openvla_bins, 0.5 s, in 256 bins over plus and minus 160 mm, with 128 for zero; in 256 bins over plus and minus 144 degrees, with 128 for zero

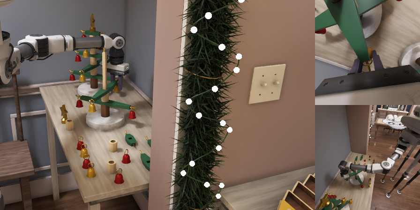R -195 -86 1802, -4 91 40, -89 -22 41, 28. Base. Camera 800, 4 -91 -41

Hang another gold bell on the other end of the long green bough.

128 131 129 128 128 128 110 128 128 128
